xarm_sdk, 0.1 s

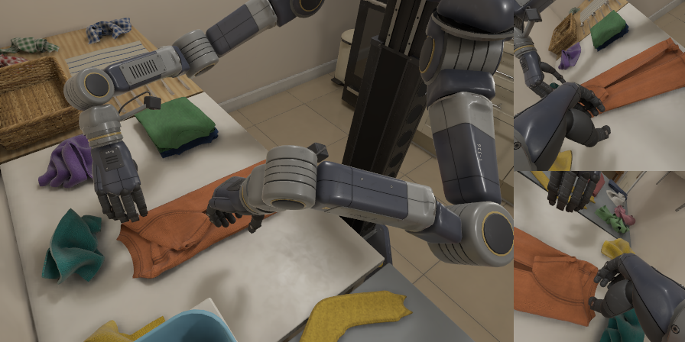R 631 -31 887, 0 2 -100, 19 98 2, 27, tips 15 26 124, 21 67 125, 4 68 125, -13 68 121, -28 70 109. L 482 135 902, -1 2 -100, -19 98 2, 27, tips 15 -26 124, 21 -68 126, 4 -68 126, -13 -68 122, -28 -70 109. Base. Camera 673 458 1415, -40 -58 -71, -82 57 0
right.set_servo_cartesian([631.2, -30.5, 887.4, 179.1, 0.1, 169.1])
right.set_gripper_position(236)
right.move_thumb(14.8, 25.9, 124.4)
right.move_index(21.1, 67.4, 125.5)
right.move_middle(4.2, 67.7, 125.2)
right.move_ring(-12.6, 67.9, 121.3)
right.move_little(-27.9, 70.3, 108.8)
left.set_servo_cartesian([482.1, 134.5, 902.2, 179.0, -0.3, -169.0])
left.set_gripper_position(235)
left.move_thumb(15.2, -26.1, 124.4)
left.move_index(21.3, -67.6, 125.6)
left.move_middle(3.8, -67.8, 125.7)
left.move_ring(-12.9, -67.6, 121.8)
left.move_little(-27.5, -69.6, 109.1)
base.move(0.0, 0.0, 0.0)

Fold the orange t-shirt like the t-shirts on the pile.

right.set_servo_cartesian([638.2, -45.0, 886.6, 179.7, 0.1, 168.4])
right.set_gripper_position(237)
right.move_thumb(14.8, 25.6, 124.4)
right.move_index(20.3, 67.4, 125.9)
right.move_middle(3.7, 68.0, 125.0)
right.move_ring(-12.6, 67.6, 121.3)
right.move_little(-27.8, 70.3, 108.8)
left.set_servo_cartesian([522.4, 133.3, 901.4, 179.7, -0.3, -168.0])
left.set_gripper_position(238)
left.move_thumb(14.9, -26.1, 124.8)
left.move_index(21.1, -68.1, 125.7)
left.move_middle(4.2, -68.0, 125.5)
left.move_ring(-12.9, -66.8, 121.5)
left.move_little(-27.5, -69.8, 109.1)
base.move(-0.1, 0.1, 0.0)
